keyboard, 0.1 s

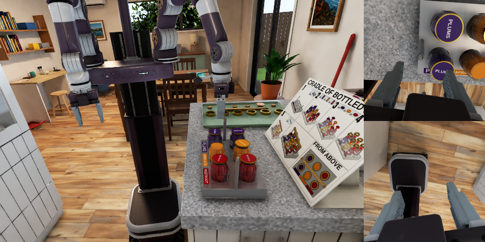R -379 306 699, 0 100 1, -94 0 -33, 68. L 134 304 704, 1 100 -1, -19 -1 -98, 63. Base. Camera 480, -3 43 90, 100 6 0

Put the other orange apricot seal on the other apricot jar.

R> d1 L> d16 w19 e2
